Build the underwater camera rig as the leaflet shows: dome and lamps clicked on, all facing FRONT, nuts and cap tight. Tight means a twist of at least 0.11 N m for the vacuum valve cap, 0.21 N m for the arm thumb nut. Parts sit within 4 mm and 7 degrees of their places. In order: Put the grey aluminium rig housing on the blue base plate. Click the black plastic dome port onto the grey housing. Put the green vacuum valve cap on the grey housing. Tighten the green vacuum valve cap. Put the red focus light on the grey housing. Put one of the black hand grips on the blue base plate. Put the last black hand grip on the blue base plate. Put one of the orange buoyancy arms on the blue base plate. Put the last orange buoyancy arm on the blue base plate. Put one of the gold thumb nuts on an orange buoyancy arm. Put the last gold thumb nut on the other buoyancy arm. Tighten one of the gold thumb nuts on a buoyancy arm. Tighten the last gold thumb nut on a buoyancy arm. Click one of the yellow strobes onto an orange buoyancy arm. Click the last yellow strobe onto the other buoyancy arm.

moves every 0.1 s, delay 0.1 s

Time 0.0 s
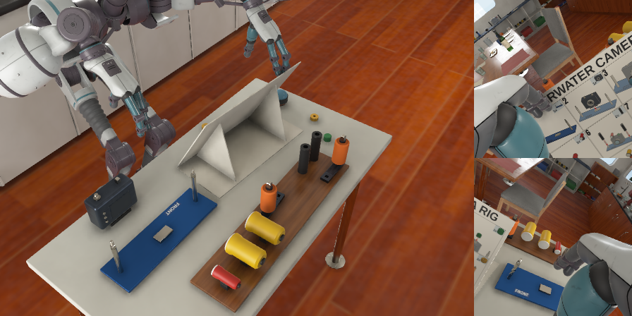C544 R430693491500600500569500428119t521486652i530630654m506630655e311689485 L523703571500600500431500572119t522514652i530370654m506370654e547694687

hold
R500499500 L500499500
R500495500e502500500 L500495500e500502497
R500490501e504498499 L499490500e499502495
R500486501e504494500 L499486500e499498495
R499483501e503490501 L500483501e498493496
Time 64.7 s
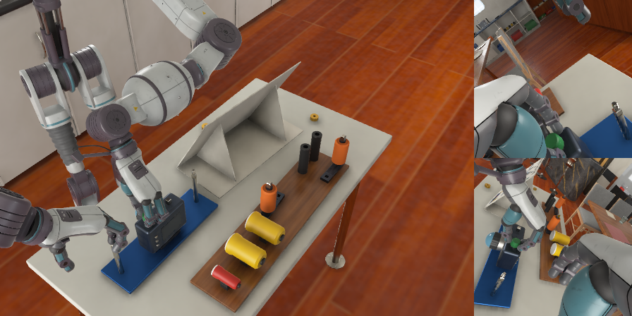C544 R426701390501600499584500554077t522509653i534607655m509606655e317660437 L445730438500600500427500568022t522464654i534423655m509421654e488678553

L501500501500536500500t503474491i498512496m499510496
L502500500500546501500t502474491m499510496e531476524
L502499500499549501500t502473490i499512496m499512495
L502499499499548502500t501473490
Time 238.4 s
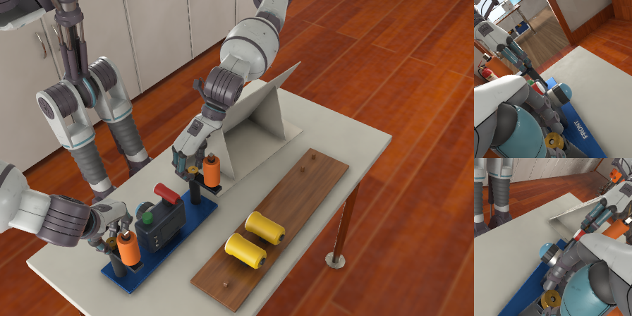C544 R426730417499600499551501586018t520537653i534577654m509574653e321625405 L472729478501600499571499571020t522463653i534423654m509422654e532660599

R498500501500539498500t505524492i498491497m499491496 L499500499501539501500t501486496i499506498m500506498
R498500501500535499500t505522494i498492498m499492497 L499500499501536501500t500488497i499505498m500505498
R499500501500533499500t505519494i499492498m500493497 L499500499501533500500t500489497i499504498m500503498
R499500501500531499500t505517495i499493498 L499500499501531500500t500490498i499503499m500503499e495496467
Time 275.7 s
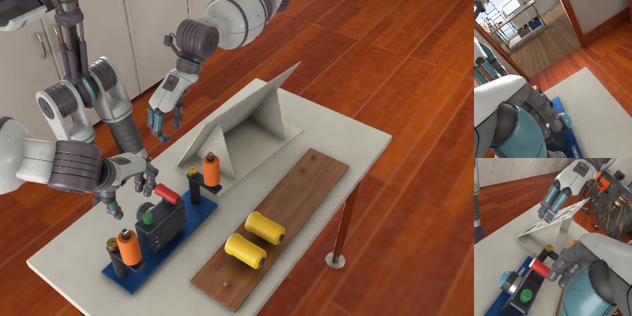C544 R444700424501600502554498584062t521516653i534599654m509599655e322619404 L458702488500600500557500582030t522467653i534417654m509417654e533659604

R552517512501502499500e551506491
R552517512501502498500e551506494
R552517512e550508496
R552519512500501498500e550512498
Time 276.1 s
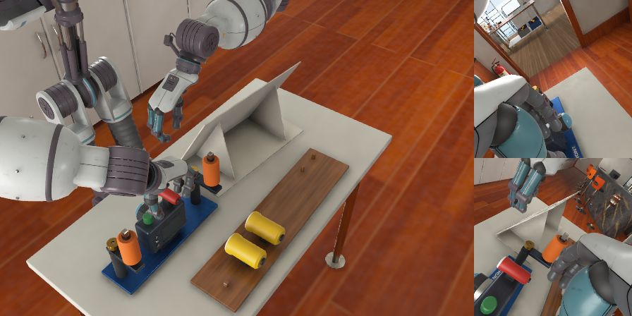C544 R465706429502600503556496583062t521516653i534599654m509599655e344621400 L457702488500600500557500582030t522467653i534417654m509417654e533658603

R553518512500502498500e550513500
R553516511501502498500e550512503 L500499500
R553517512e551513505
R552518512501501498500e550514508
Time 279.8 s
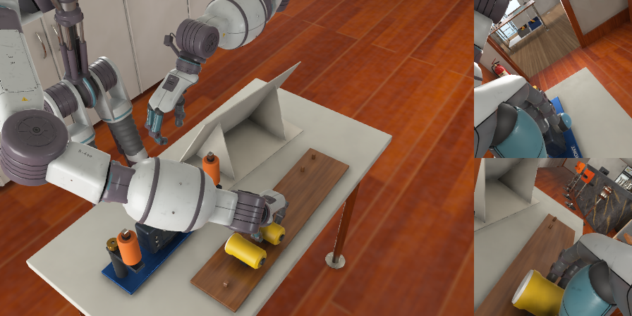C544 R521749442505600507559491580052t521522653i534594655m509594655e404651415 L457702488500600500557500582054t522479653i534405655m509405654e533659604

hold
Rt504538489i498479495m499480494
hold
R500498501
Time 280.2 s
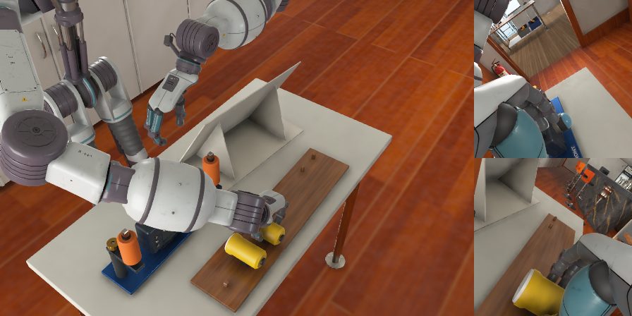C544 R521749442505600507559491580047t521525653i533593655m509593654e404651415 L457702488500600500557500582061t522483653i534401655m509401654e533659604

R500494501t503539488
R500485500
R500474499
R496466498e492479490
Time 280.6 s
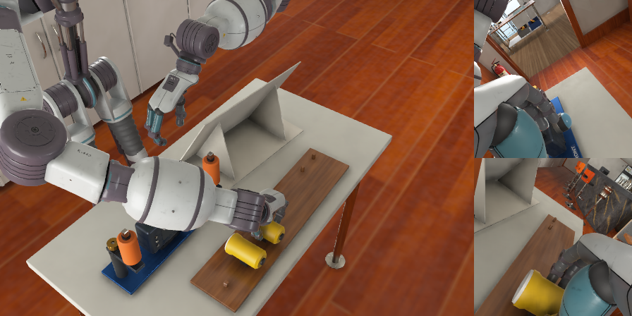C544 R521748442505600507559492580047t521524653i533592654m509592654e403650414 L457702488500600501557500582062t522483653i534401655m509401654e533659604

R490462497e486476487
R481461491e476475484
R470464485e466477482
R460467481e457478482
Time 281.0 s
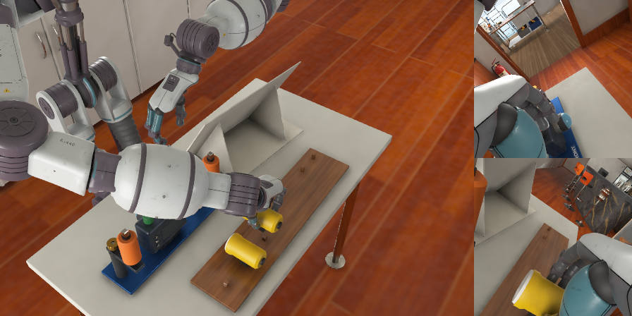C544 R518734441506600506559492580047t521524653i533592654m509592654e397641409 L457702488500600500557500582062t522483653i534401655m509401654e533659604

R455468479501501500500e452479483
R454468479e450480486
R453469479e451481488
R454469479e451482491
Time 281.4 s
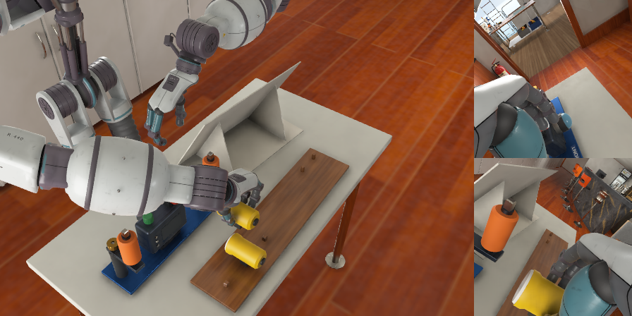C544 R500719433506600506560491579047t521524653i533592654m509592654e378632402 L457702488500600500557500582062t522483653i534401655m509401654e533659604

R454469478501501501500e451483494
R454469478e451484496
R454469479e452485498
R453470479e453487500 L500501496
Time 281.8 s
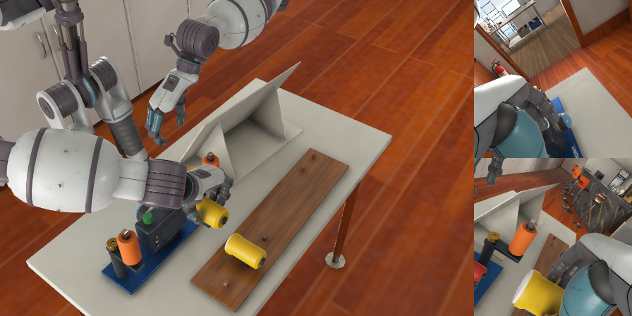C544 R482707424507600506561491579047t521524653i533592654m509592654e358625400 L457702488500600500557500582062t522483653i534401655m509401654e533658604

R455468478500501501500e453487503 L504498489
R455468478e454487505 L507497477499500500500
R454470479e455489507 L510497463
R454471479501500501500e455491509 L514496452499501500500
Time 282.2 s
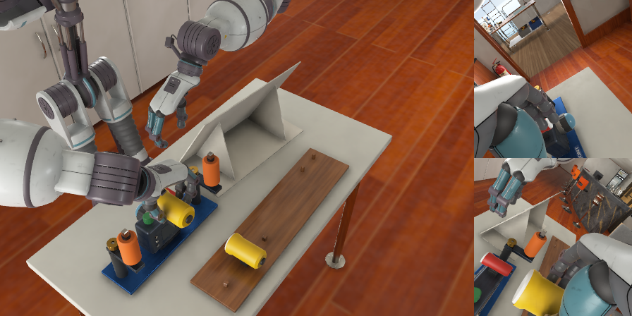C544 R463695416506600506562491578047t521524653i533592654m509592654e338620401 L459702484500600500557500582062t522483653i534401655m509401654e533659600

R455471478501501501500e458492510 L517494445499501500500
R460479480e466494509 L516494444
R469492485 L516495444498500501500
R481501491 L517494444
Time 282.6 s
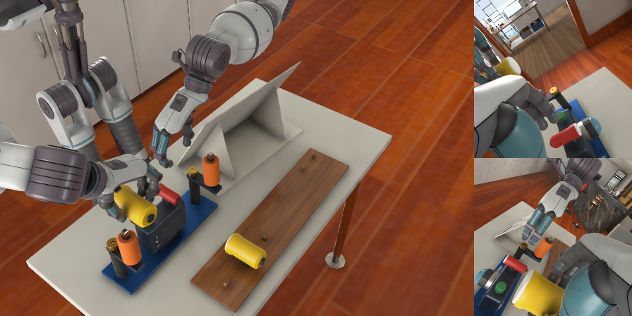C544 R445684408506600506563491577047t521524653i533592654m509592654e321617405 L465700463499600500558501582062t522483653i534401655m509401654e531657584

R492507496 L518495445498500500500
R498507498 L520500449498500500500
R500504499 L523507457498500500500e490499472
L528519468498500501500e492505484
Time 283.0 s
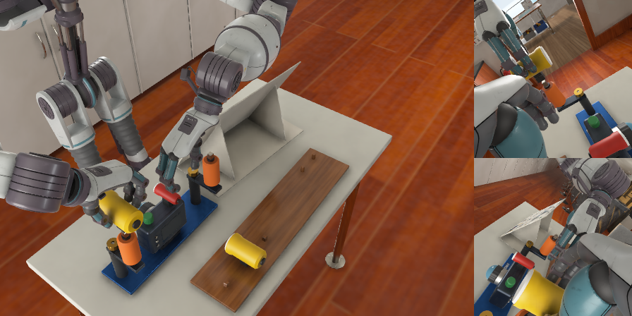C544 R440686406506600507563491578047t521524653i533592654m509592654e318617406 L470698443498600498558503581062t522483653i534401655m509401654e527657567

L533529480
L538540489498500500500
L540543493497501500500
L540543493
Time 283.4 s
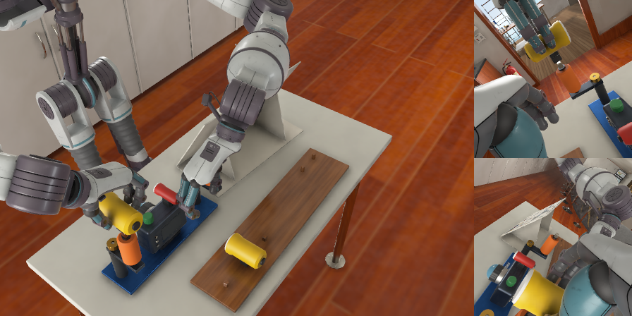C544 R440687406505600507563491578047t521524653i533592654m509592654e318618406 L484709431496600497558505581062t522483653i534401655m509401654e524661562

L539544493498500500500
L537542492e490514494
L535540493499500500500e490512492
L529532494e491509491
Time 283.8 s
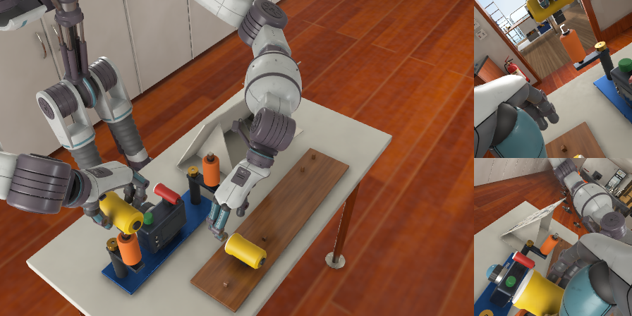C544 R441686406505600507563492578047t521524653i533592654m509592654e318617406 L498724428495600494559508580062t522483653i534401655m509401654e520668561

L519522497499500500500e493507494
L511511499
L504504500
hold
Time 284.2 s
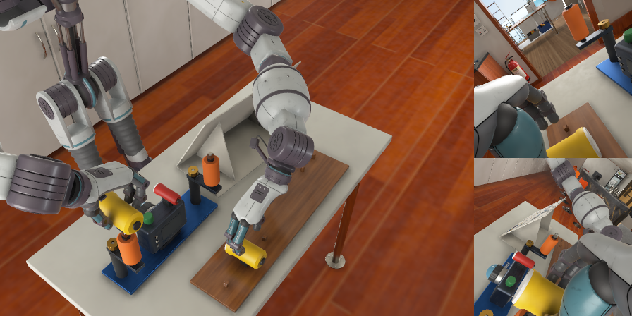C544 R441686405506600507563491578047t521524653i533592654m509592654e318617406 L509736426494600493559509580062t522483653i534401655m509401654e517671558

hold
hold
Rt503539488i499480496m499482495
hold
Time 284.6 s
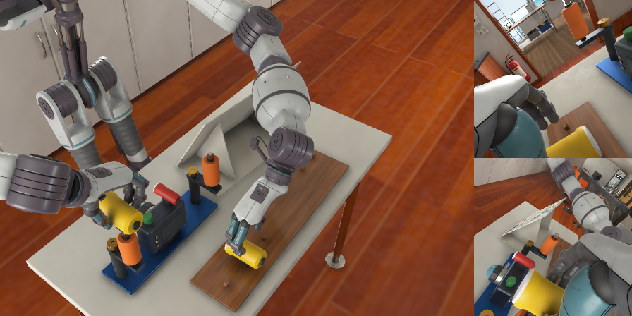C544 R440686406506600507563491578047t521524653i533592654m509592654e318617406 L509736426495600493559509580062t522483653i534401655m509401654e517671558

R500500500 L500502500
R500500500499501500500 L500506500
R501502500498501501500 L500513500
R501504501 L499520499
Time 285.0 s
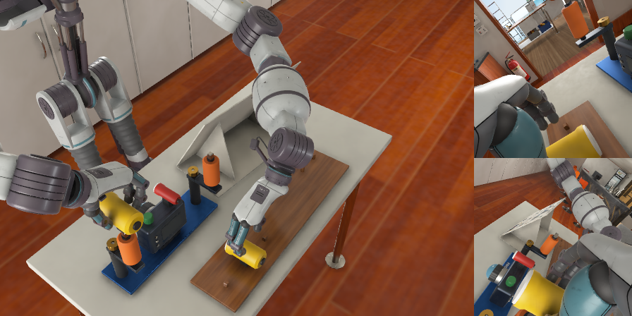C544 R440687406505600506563492577047t521525653i534592654m509592654e318617406 L509737426495600493559509580062t522483653i534401655m509401654e516672558

R501507501499500501500 L499523499
R500511500 L499523499
R500513500 L500517499
R500513500 L499509499
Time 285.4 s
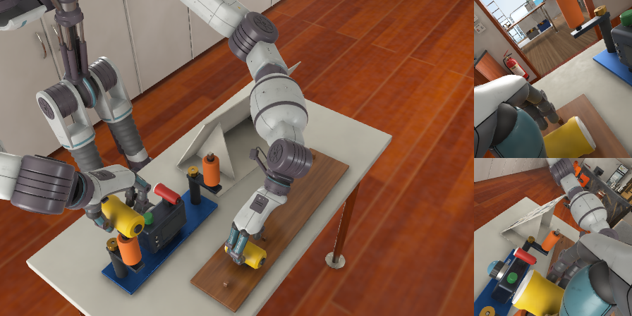C544 R441689406504600504563494577047t521525653i534592655m509592654e319618405 L509745425494600493559509580062t522483653i534401655m509401654e513676556

R500512500 L499504500
R500512500
R500514500 L500502500
R500515500
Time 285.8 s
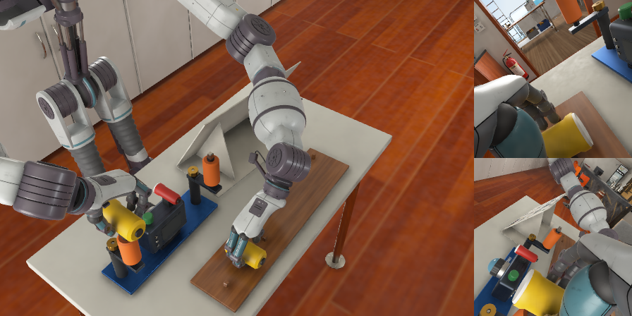C544 R441693406505600504564494577047t521524653i534592654m509592654e319619405 L508748425495600493559509580062t522483653i534401655m509401654e512677556

R500513500
R500511500
R500507500
R500502500
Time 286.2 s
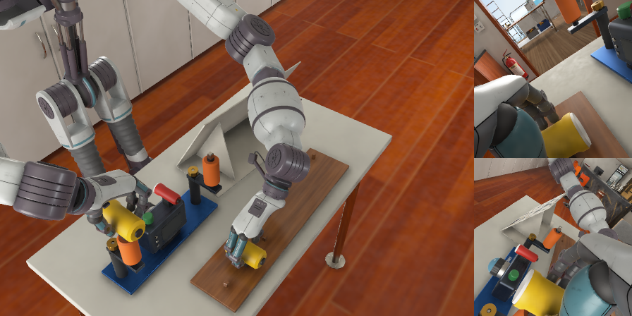C544 R441693406505600504564494577047t521524653i534592654m509591654e319619405 L508749426495600493559509580062t522483653i534401655m509401654e512677556

R500499500
R500497500
R500496500
Rt504539488m499481494
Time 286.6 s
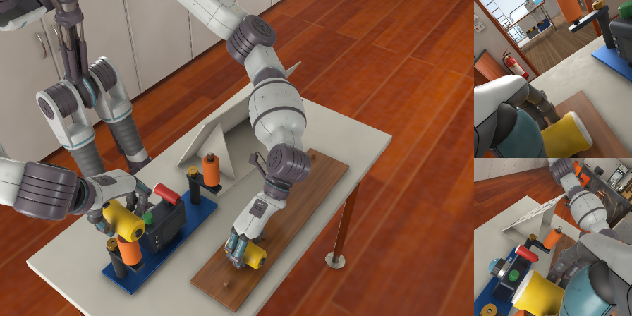C544 R441692406504600505563494577047t521524653i534592654m509592654e319619405 L509749425495600493559509580062t522483653i534401655m509401654e512677556

hold
hold
hold
hold
hold
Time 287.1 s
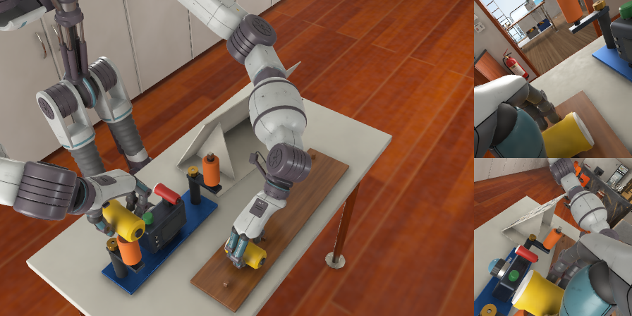C544 R441692406504600505563494577047t521524653i534592655m509592654e319619405 L509748425495600493559509580062t522483653i534401655m509401654e512677556

L499502501
hold
hold
L499501501
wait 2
R500497500t503530493i499485497m500486496 Lt500496500i500502500m500502500
Rt501510499i499495500m500495499 Lt500493500i500505500m500505500
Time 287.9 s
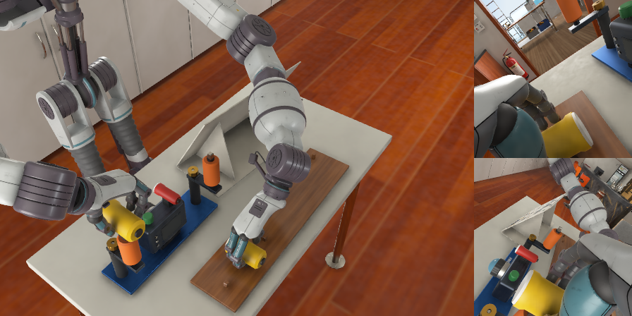C544 R441692406504600505563494577047t521524653i534592655m509592654e319619405 L509748425495600493559509580062t522483653i534401655m509401654e512677556

Rt500499500i500501500m499500500 Lt500490500i500509500m500509500
Rm499501500 Lt500490500i500510500m500510500
Ri500501500 Lt500502500i500499500m500505500
Rt500499500i500501500m500501500 Lt501487498i499506499m500505498
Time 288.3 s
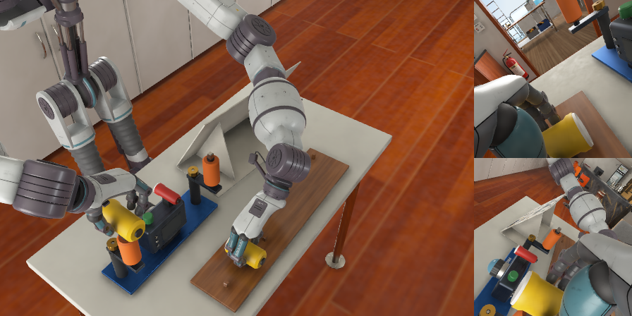C544 R441691406505600504563494577050t521522653i534593655m508593655e319619405 L508748425495600493559509580050t521477654i534407655m509408655e512677556

Rt500497500i500503500m500503500 Lt502472493i498512497m499511496
Rt500492500i500506500m501507500 Lt504459488i498519496m499517494
Rt500492500i500508500m501508500 Lt504461489i498519496
Rt500495500i500505500m501505500 Lt504461489i498521496m499519494
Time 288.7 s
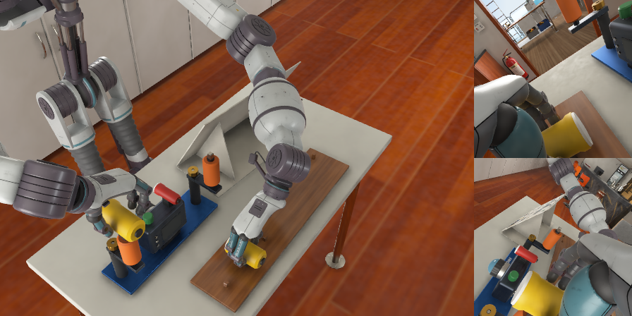C544 R441692406504600504563494577060t521518653i534598655m509598655e319619405 L508749425495600493559509580047t521475653i533407654m509408654e512677556

R500500500t501499500i500501500m500501500 Lt504461488
hold
L500500500
R500501500t500501500 L500496500
R500502500 L500491500
L501480499
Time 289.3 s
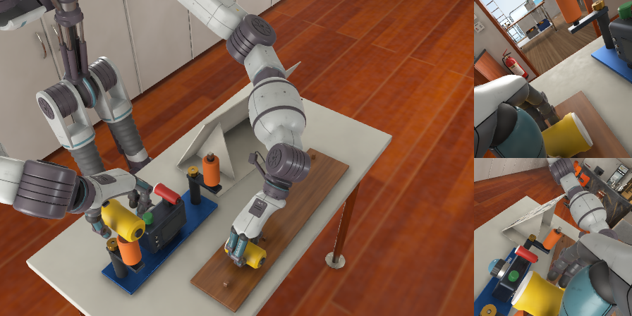C544 R441692406504600504563494577065t522515653i534600655m509600655e319619405 L508748425495600493559508580047t521475653i533407655m509408654e512677556

R500499500 L500469499e511485504
R500494500 L500458500e514480505
R499488500 L500452501e515478505
R498480499e497492501 L500448502e514478505
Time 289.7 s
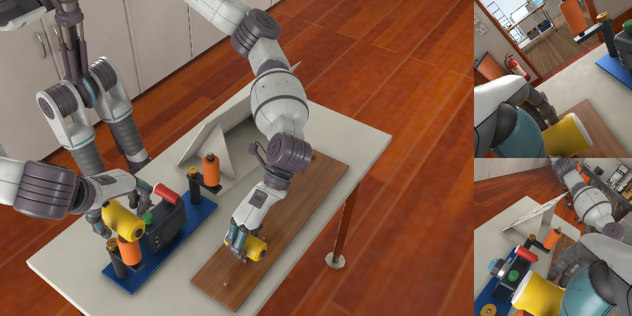C544 R441692405504600504563494577064t522516653i534600655m509600655e319619405 L508738425495600493559509580047t521475653i533407655m509408654e516672558

R495474496 L498447503e514477506
R489472489 L494449510e516479513
R481474482 L489453519500501500500e517482520
R473477475 L484460530e517486529
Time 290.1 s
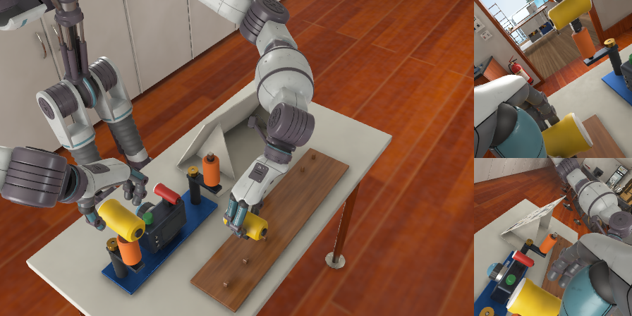C544 R439682404505600504563494577064t521516653i534600655m509600655e316616406 L507717427495600493559509580047t521475653i533407655m509408654e522663561

R468478470 L480462537e517488535
R467482470 L478464540500501501500e515488537
R470486473 L477466541e514489536
R479489480 L478465541e512487534
